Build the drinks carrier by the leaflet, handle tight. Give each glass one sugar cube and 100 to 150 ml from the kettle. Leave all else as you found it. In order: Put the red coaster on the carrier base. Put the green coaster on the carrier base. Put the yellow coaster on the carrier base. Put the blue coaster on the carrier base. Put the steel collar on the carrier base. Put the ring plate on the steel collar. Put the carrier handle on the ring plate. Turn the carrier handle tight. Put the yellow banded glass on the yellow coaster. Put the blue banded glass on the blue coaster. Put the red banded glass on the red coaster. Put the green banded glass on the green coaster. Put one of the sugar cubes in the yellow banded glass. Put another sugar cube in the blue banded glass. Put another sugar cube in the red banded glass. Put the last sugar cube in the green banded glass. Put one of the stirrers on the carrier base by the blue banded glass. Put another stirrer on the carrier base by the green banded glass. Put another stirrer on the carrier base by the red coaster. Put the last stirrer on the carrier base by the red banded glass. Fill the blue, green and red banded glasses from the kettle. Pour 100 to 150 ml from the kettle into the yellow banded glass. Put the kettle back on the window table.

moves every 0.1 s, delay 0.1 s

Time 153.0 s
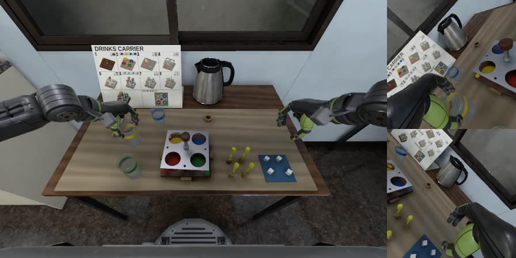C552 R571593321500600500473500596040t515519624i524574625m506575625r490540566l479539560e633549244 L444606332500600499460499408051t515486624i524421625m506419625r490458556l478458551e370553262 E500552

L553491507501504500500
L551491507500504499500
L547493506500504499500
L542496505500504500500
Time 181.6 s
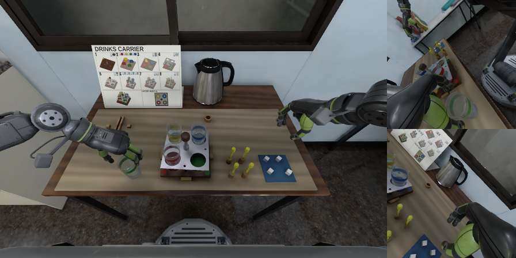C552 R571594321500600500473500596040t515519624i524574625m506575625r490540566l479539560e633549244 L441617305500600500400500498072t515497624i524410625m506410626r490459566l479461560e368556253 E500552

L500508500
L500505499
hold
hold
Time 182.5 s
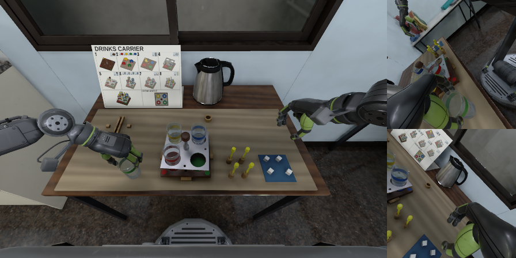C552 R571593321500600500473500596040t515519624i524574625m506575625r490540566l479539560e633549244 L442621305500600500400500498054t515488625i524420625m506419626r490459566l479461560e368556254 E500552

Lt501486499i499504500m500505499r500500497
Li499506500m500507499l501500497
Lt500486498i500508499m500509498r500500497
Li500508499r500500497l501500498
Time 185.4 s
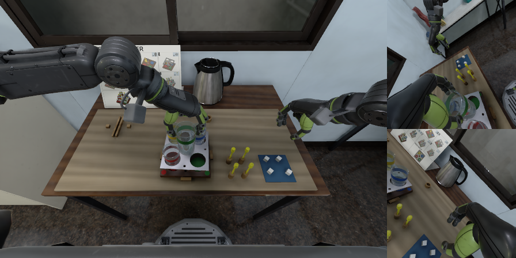C552 R571594321500600500473500596040t515519624i524574625m506575625r490540566l479539560e632549244 L496584311499600499403499476052t515487624i524420625m506419625r490458556l478459551e395538294 E500552

L518516502501497499500
L509521501
L503525499
L500525499
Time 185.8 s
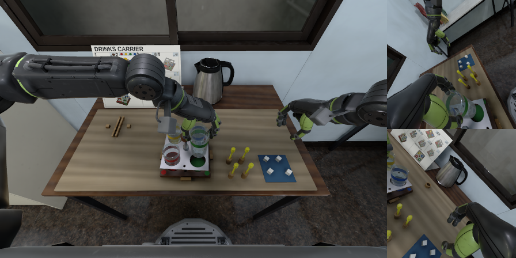C552 R570594321500600500473500596040t515519624i524574625m506575625r490540566l479539560e632549244 L503592313500600500404500473052t515487624i524420625m506419625r490458556l478459551e404540300 E500552

L499522499500500500500
L499518499
L499512500
L499507499
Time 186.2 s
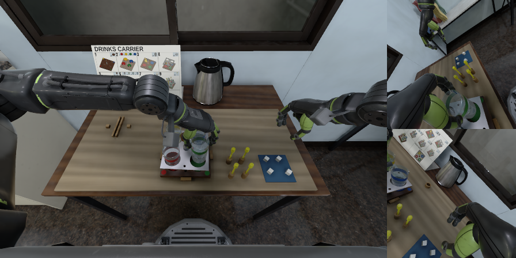C552 R571594321500600500473500596040t515519624i524574625m506575625r490540566l479539560e632549244 L504602313500600499404500473052t515487624i524420625m506419625r490458556l478459551e404546301 E500552

L499502499
hold
hold
hold
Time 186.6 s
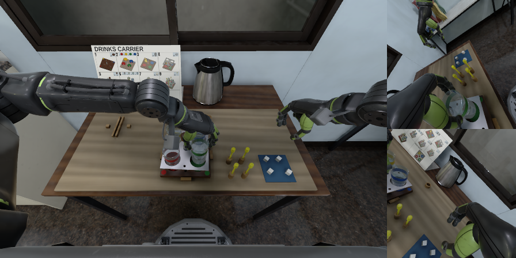C552 R571594321500600500473500596040t515519624i524574625m506575625r490540566l479539560e632549244 L504603313500600500404500473052t515487624i524420625m506419625r490458556l478459551e404547301 E500552

hold
L498498499
hold
hold
hold
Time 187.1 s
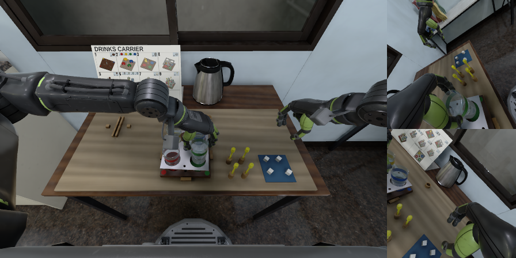C552 R571594321500600500473500596040t515519624i524574625m506575625r490540566l479539560e632549244 L503603313500600500404500473052t515487624i524420625m506419625r490458556l478459551e404547301 E500552

L499501499
L498504499501500500500e500501500
L497509499e500502500
L497513499501500499500e498506499
L498517499
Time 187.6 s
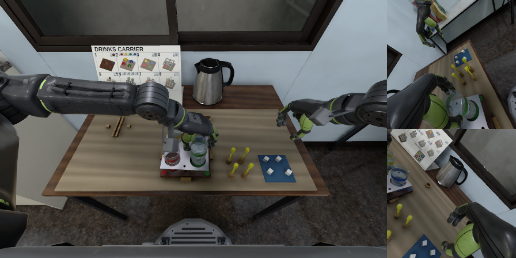C552 R571594321500600500473500596040t515519624i524574625m506575625r490540566l479539560e632549244 L503606313500600500404500473052t515487624i524420625m506419625r490458556l478459551e404548301 E500552

L499518498
L499514499
L499511499
L499507499
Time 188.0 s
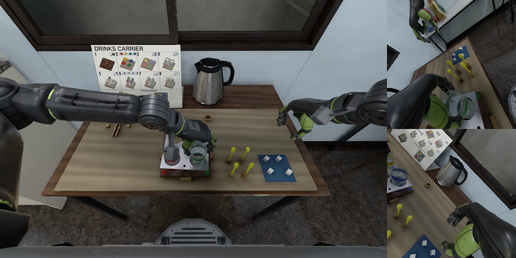C552 R571593321500600500473500596040t515519624i524574625m506575625r490540566l479539560e632549244 L503613312501600501404501473052t515487624i524420625m506419625r490458556l478459551e404552301 E500552

L499504499t501489499i499505500m500506500r500499500
Lt500496500i500502500m500502500
Lt500501500i500499500m500499500r500501500
Lt500503500i500497500m500497500r500501500
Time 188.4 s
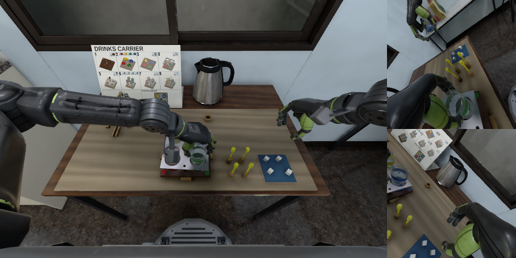C552 R571593321500600500473500596040t515519624i524574625m506575625r490540566l479539560e632549244 L503615313501600501404501473053t515487625i524420626m506418626r490458556l478459551e404553301 E500552

Lt500505500i500495500m500495500
L499500499t500505500i500494500m500495500r500500503l500500503
Li500497500m500498500r500501504l500501503
Lt500501500i499499500r500501507l501502506
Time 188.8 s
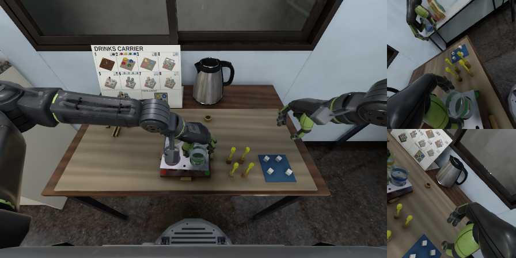C552 R571593321500600500473500596040t515519624i524574625m506575625r490540566l479539560e632549244 L503615313501600501404501473064t515492625i524414626m506413626r490459558l478459553e404554301 E500552

hold
Lr500501503l500500503
Lr500500502l500500502
Lr500500502l500500502
hold
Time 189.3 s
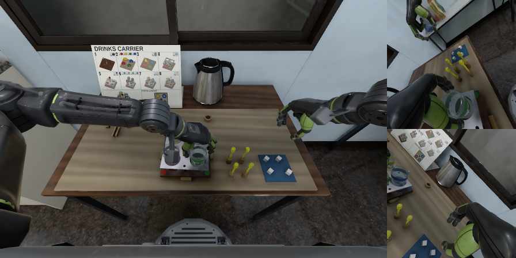C552 R571593321500600500473500596040t515519624i524574625m506575625r490540566l479539560e632549244 L503615313501600501404501473064t515493625i523414626m506413626r490460565l478461559e404554301 E500552

R499499499500499500500 L499498499
R501503499500498500500 L499495499r500500501
R504509499500497500500t500504500i500496500m500495500 L499491499
R507519499500494500500 L499484499
R510528499500492500500t500504500 L499477499
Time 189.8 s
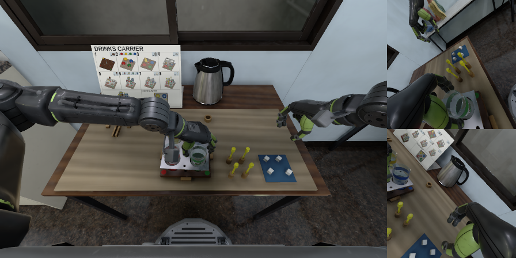C552 R572596321500600500470500596038t515520624i524573625m506574625r490540566l479539560e632550243 L503613312501600501404501473064t515493625i523414626m506413626r490460566l478461559e404553301 E500552

R515537499500489500500i499499500 L495472500500498500500
R517543499501487500500t501506499i499497500m500497499r500500498l500501498 L489470500500496500500e491480493
R517545499501486500500t500501500i500499500m500499500r500500501l500501500 L481473500500493500500
R516543499500487499500t500506499i500497499m500496499r500500499l500500499 L471479501500490500500
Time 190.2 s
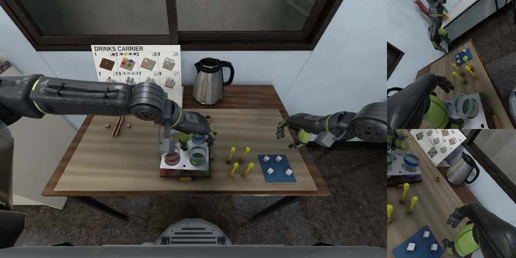C552 R578612321499600500455500590030t515525624i523569625m506569625r490540565l479539559e633553239 L501602313501600501405501470064t515493625i523414626m506413626r490460566l478461559e401546299 E500552

R512537499500490499500t500498501i500501501m500501501r500500501l500499501 L461486501499487500500
R508528499501493500500t500498501i500501501 L454492502499484500500
R504518499501496500500l500500501 L450496503500483500500
R502509499 L449497502500482500500
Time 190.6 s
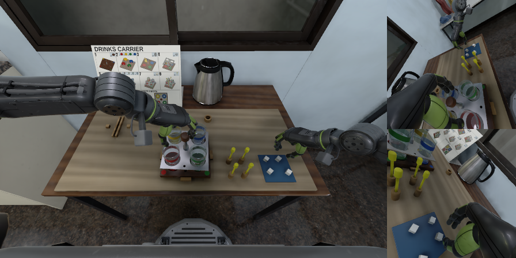C552 R583629321500600500442500581028t515526624i523569626m506568625r490540566l479539559e633554241 L485596314501600501412501452064t515493625i523414626m506413626r490460566l478461559e387543288 E500552

R500504499 L448497502500481501500e468502457
L448498502499482501500e473502456
L448498503499482500500e476505454
L448498503500481500500
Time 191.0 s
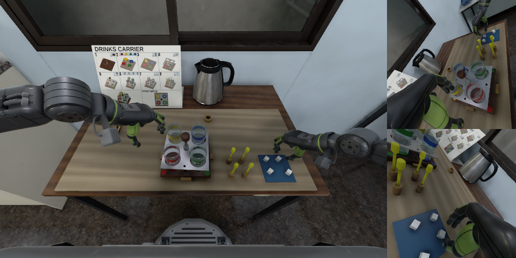C552 R584632321500600501441499581029t515525625i524569626m506569626r490540566l478539560e633554242 L462595315500600501429501430064t515493625i523414626m506413626r490460566l478461559e374545269 E500552

L448497503500481501500
L449497503499482501500
L451497503500483500500
R500499500 L454498503500483500500
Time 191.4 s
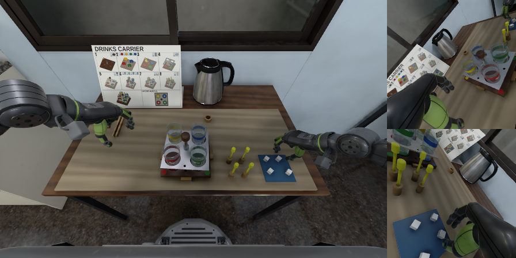C552 R584632321500600501441499581029t515525625i524569626m506569626r490540566l478539560e633554242 L440594317500600500452500412064t515493625i523414626m506413626r490460566l478461559e367549249 E500552

L461498502500486501500
L470499502499489501500
L480499502500493500500
L489499501500496500500
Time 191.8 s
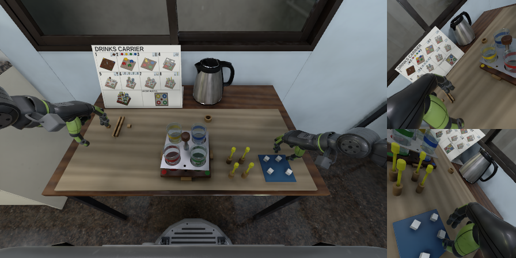C552 R584631322500600501441499581029t515525625i524569626m506569626r490540566l478539560e633554242 L422594318500600500472500404064t515493625i523414626m506413626r490460566l478461559e365551237 E500552

L495499500
hold
hold
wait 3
L501500500
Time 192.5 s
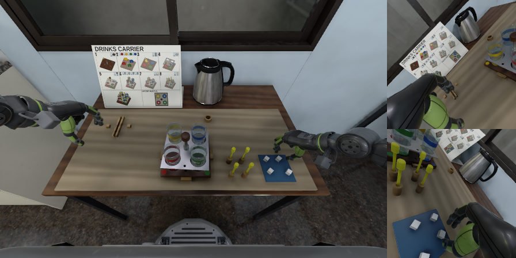C552 R584631322500600501441500581029t515525625i524569626m506569626r490540566l478539560e633554242 L419594318500600500475500403064t515493625i523414626m506413626r490460566l478461559e365552235 E500552

hold
hold
hold
R499501499500498500500
R499503499500495500500
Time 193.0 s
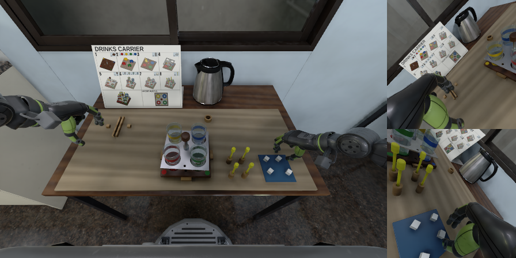C552 R584631322500600500441500581029t515525625i524569626m506569626r490540566l478539560e633554242 L420594318500600500475500403064t515493625i523414626m506413626r490460566l478461559e365552235 E500552

R499508498500494500500
R499512498500494500500
R499512499
R499511500
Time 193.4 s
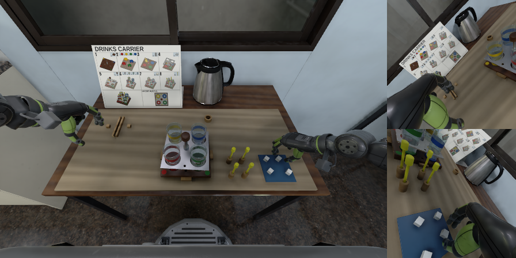C552 R584635321500600500435500576029t515525625i524569626m506569626r490540566l478539560e633554244 L420594318500600500475500403064t515493625i523414626m506413626r490460566l478461559e365552235 E500552

R500508500
R500504500
hold
hold
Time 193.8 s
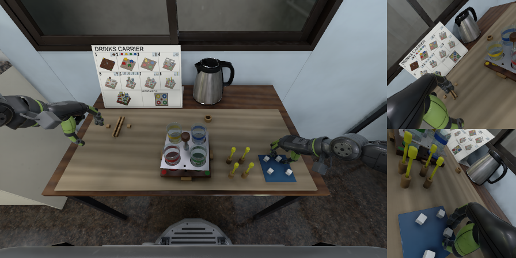C552 R584639321500600500434500575029t515525625i524569626m506569626r490540566l478539560e632554246 L420594318500600500475500403064t515493625i523414626m506413626r490460566l478461559e365552235 E500552

Rt500506500i500493500m500494500
hold
Rt500506500i500493500m500494500
Rt500505500i500493500m500494500
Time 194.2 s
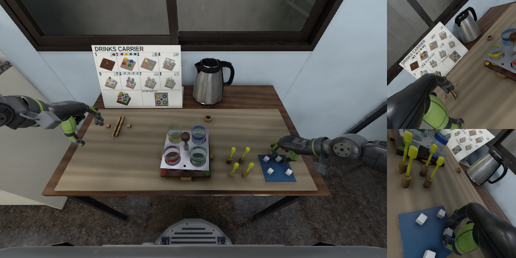C552 R584639321500600500434500575019t515530625i524563626m506564626r490540566l478539560e632554246 L420594318500600500475500403064t515493625i523414626m506413626r490460566l478461559e365552235 E500552

Rt500505500m500494500
Rt500502500i500495499m500495499
Rt500506498m500498498
Rt501512496i499494497m500496497r500500497l501500497 L500499500
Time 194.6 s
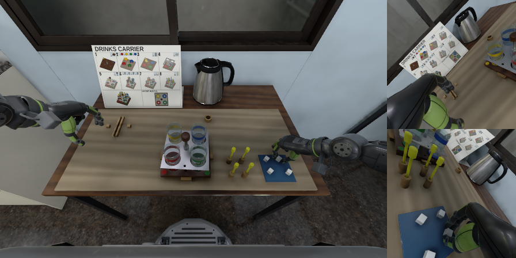C552 R584639321500600501434499575013t515531625i524558626m506559626r490540566l478539560e632554246 L420594318500600500475500403064t515493625i523414626m506413626r490460566l478461559e365552235 E500552

Rt502517494i498493497m500495497
Rt502515495r500500497
Ri498492497m500493497r500500497l501500497
Ri499491497r500500497
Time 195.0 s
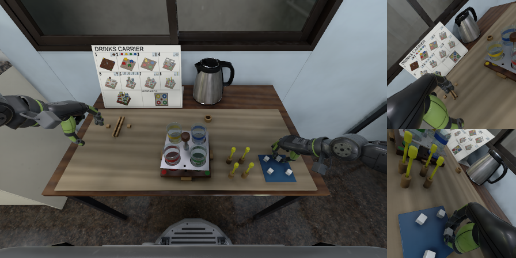C552 R584639321500600500434499575011t515533624i524559626m506560625r490540563l479539557e632554246 L420594318500600500475500403064t515493625i523414626m506413626r490460566l478461559e365552235 E500552

Rr500500497
Rr500500497l500500498
R500496499
R500492499
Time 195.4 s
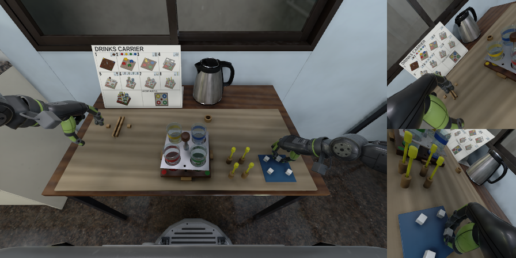C552 R584639321500600500434500575011t515533624i524558625m507560625r491540559l479539554e632554246 L420594318500600500475500403064t515493625i523414626m506413626r490460566l478461559e365552235 E500552

R500487500r500501498l500501498
R499481500
R498475500
R496471500r499501499l500501499
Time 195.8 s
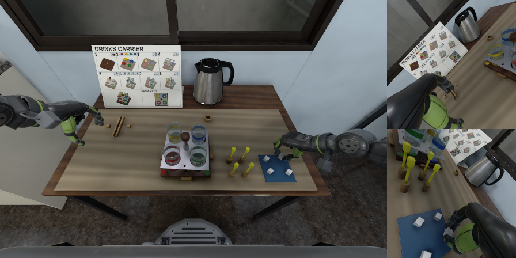C552 R583632321500600501434499575011t515533624i524558625m507560625r491540557l479540552e633554243 L420594318500600500475500403064t515493625i523414626m506413626r490460566l478461559e365552235 E500552

R490472502500499500500
R481475503
R471479506r500502499l500501500
R463482507499499500500
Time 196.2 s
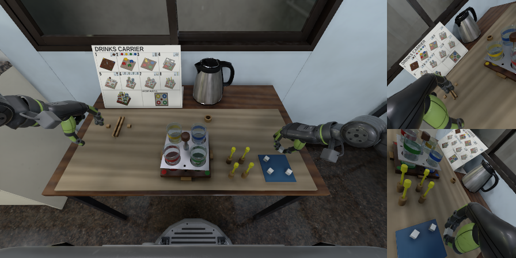C552 R577621322500600501434499575011t515533624i524558625m507560625r490541556l478541551e633553242 L420594318500600500475500403064t515493625i523414626m506413626r490460566l478461559e365552235 E500552

R456486508e493492533
R450488509500499500500e490490541
R448488509e487489544
R449488509500499500500t503515495e482490546
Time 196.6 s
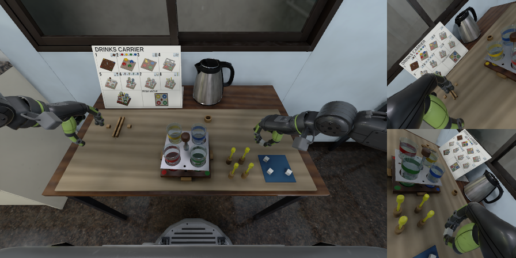C552 R557615325500600500432500574011t515533624i524558625m507560625r490543556l478542551e630550256 L420594318500600500475500403064t515493625i523414626m506413626r490460566l478461559e365551235 E500552

R449488508
R449488508501499501500
R449488508
R450488509500499501500
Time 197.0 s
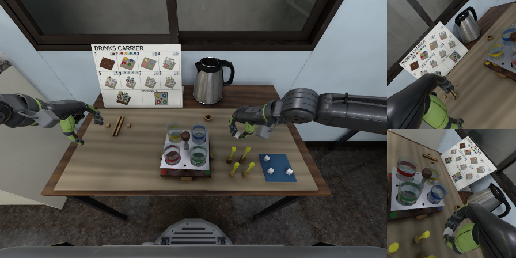C552 R535609329500600500431500573011t516533624i525558626m507560625r490543556l478542551e621545276 L420593318500600500475500403064t515493625i523414626m506413626r490460566l478461559e365551235 E500552

R449489508e462490541
R449488508500499500500
R449487508
R450489507501499501500
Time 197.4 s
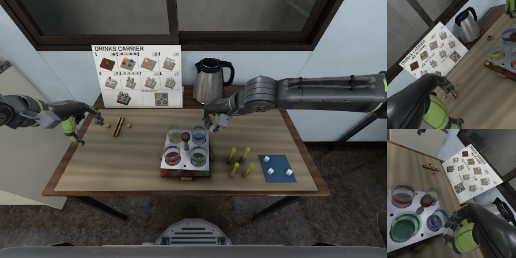C552 R512605333500600500430500572011t516533624i525558626m507560625r490543556l478542551e605542294 L420594318500600500475500403064t515493625i523414626m506413626r490460566l478461559e365552235 E500552

R451489508501498501500
R453489508e455493522
R458493506e460494517
R465498505e464499513
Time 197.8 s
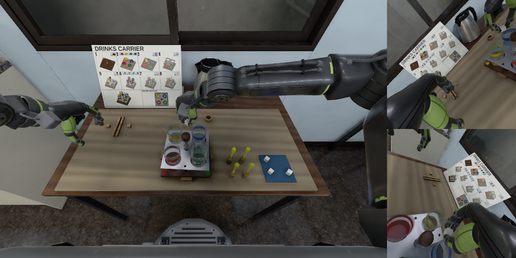C552 R490601336500600500429500570011t516533624i525558626m507560625r490543556l478542551e585540306 L420594318500600500475500403064t515493625i523414626m506413626r490460566l478461559e365552235 E500552

R475506503500499500500
R484510502
R493513501
R498514500
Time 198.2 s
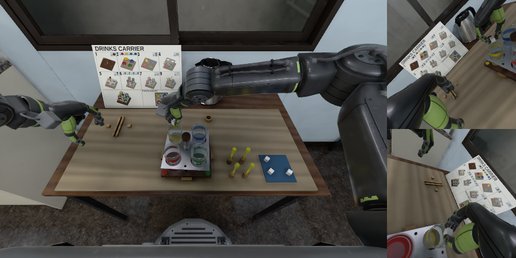C552 R480604338500600500428501570011t516533624i525558626m507560625r490543556l478542551e574541310 L420594318500600500475500403064t515493625i523414626m506413626r490460566l478461559e366552235 E500552

R501511499
R501506499
R501502499
hold
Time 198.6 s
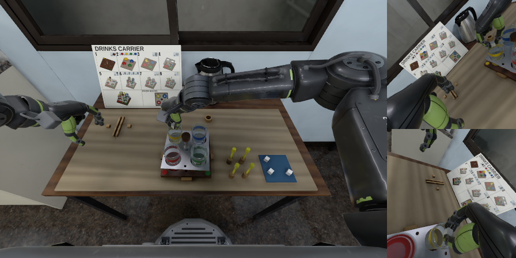C552 R480609338500600500428500570011t516533624i525558626m507560625r490543556l478542551e572544310 L420594318500600500475500403064t515493625i523414626m506413626r490460566l478461559e365552235 E500552

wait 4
R502498499
hold
hold
hold
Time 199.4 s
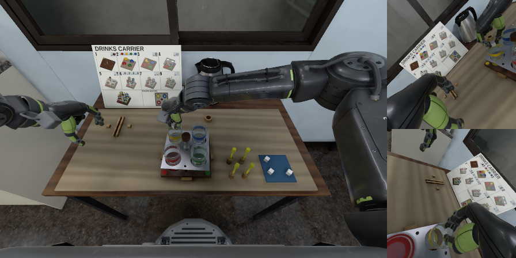C552 R480609338500600500428500570011t516533624i525558626m507560625r490543556l478542551e573544310 L420594318500600500475500403064t515493625i523414626m506413626r490460566l478461559e366552235 E500552

Rt502507498i499496499m500497499
Rt500499500i500499500m500499500
Rt500498500i500502500m500502500
Rt500496500i500504500m500504500
Ri500504500m500505500
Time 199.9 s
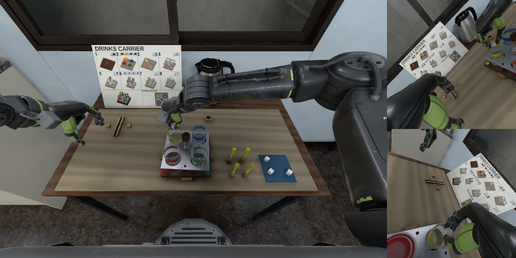C552 R480609338500600500428500570014t516531624i525559626m507560625r490543556l478542551e573544310 L420594318500600500475500403064t515493625i523414626m506413626r490460566l478461559e366552235 E500552

Rt500498500i500505500r500500501l500500501
Rt499500500r500498504l501498503
Rt499500500i499502500r500499503l500499503
R501497499r500498506l501498505
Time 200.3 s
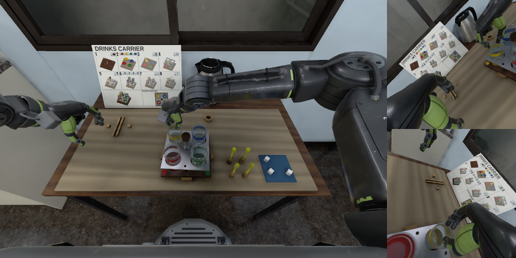C552 R480609338500600500428500570022t516528624i525565626m507565625r490542557l478541552e573544310 L420594318500600500475500403064t515493625i523414626m506413626r490460566l478461559e366552235 E500552

R501493499r500499505l500499503
R502488498r500500504
R505483498r500500502l500500502
R512482497t500496500i500504500m499504500r500500502
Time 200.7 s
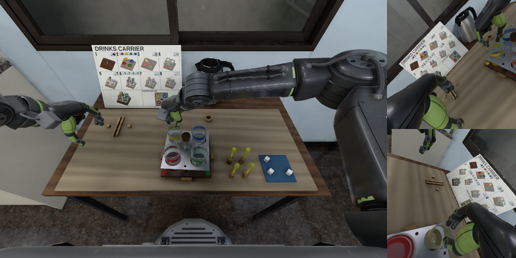C552 R480606338500600500428500570022t515528624i524566626m507565625r490540563l478539556e573543310 L420594318500600500475500403064t515493625i523414626m506413626r490460566l478461559e366552235 E500552

R520483495e518489493
R530489493r500500502l500500502e528490489
R539497491m500501500e537496485
R546503490l501500501e542502481
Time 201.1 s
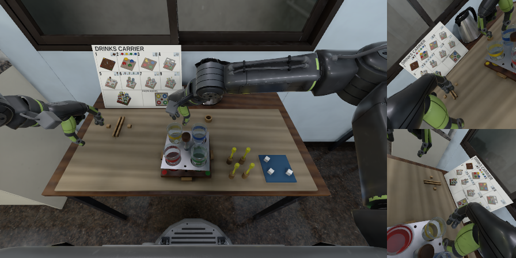C552 R489600336500600500428500570029t515525624i524569626m506569625r490540565l478539558e582538307 L420594318501600500475500403064t515493625i523414626m506413626r490460566l478461559e366552235 E500552

R550507489e544505477
R552509489e546507472
R552510488500499500500e543507468
R552510488
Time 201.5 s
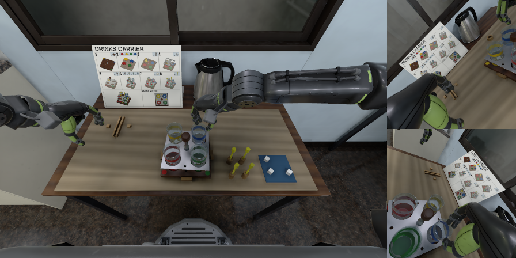C552 R509603332500600501428499570030t515525624i524569626m506569625r490540566l479539559e601541297 L420594318500600500475500403064t515493625i523414626m506413626r490460566l478461559e365552235 E500552

R551509488
R551509488
R552510489
R552510489
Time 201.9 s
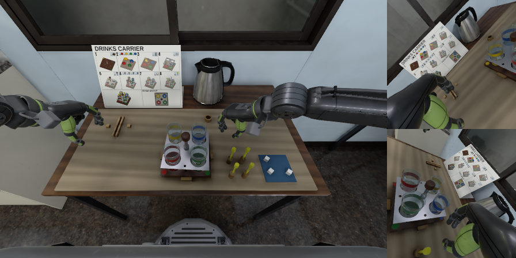C552 R532607327499600501428499569030t515525624i524569626m506569625r490540566l479539559e619544280 L420594318500600500475500403064t515493625i523414626m506413626r490460566l478461559e365552235 E500552

R551510488
R550510488
R549511489
R543514491
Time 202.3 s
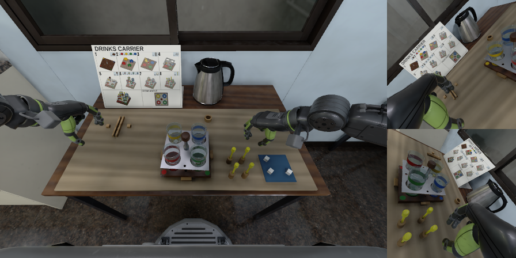C552 R554612323499600501428499569030t515525624i524569626m506569625r490540566l479539559e629550259 L420593318500600500475500403064t515493625i523414626m506413626r490460566l478461559e365552235 E500552

R534518493
R524521495500499499500
R515525497
R507525499
